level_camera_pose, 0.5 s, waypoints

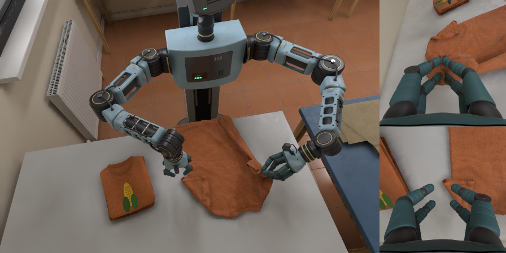R -97 833 328, 0 100 0, 99 0 14, 30, tips 19 -23 131, 19 23 131, -19 23 131, -19 -23 131. L 239 815 303, -78 60 -20, -3 28 96, 0, tips 19 5 132, 19 -10 132, -19 -8 133, -19 7 133. Base. Camera 1753, -5 84 53, 100 6 0
R476708332500600500599500514030t500500500i500500500m500500500r500500500 L560704326422560480497528596000t500500500i500500500m500500500r500500500 B500500500

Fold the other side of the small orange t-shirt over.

R476708332500600500599499514030 L576705329409533477488533594000t500469478i500542467m500542466r500459466
